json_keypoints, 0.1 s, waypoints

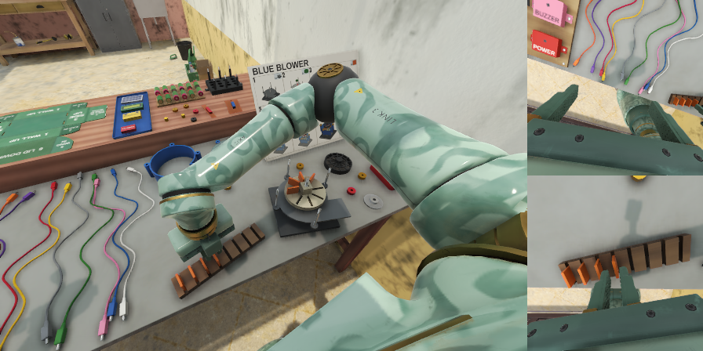R 370 -39 64, 0 0 -100, 12 -99 0, 16. L 448 347 292, 0 0 -100, 0 -100 0, 110. Base. Head -31 47. Camera 146 -41 524, 58 -35 -73, -51 -86 0
{"right": {"points": [370.3, -39.7, 184.0, 368.0, -21.7, 64.1, 372.1, -57.2, 64.0]}, "left": {"points": [448.3, 347.0, 412.3, 448.3, 282.0, 292.3, 448.2, 412.0, 292.2]}, "base": [0.0, 0.0, 0.000], "head": [-0.541, 0.821]}

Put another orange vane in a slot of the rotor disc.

{"right": {"points": [370.3, -39.6, 169.0, 367.8, -21.7, 49.1, 372.3, -57.2, 49.0]}, "left": {"points": [448.2, 347.1, 412.1, 448.2, 282.0, 292.2, 448.1, 412.0, 292.1]}, "base": [0.1, 0.2, 0.000], "head": [-0.523, 0.827]}
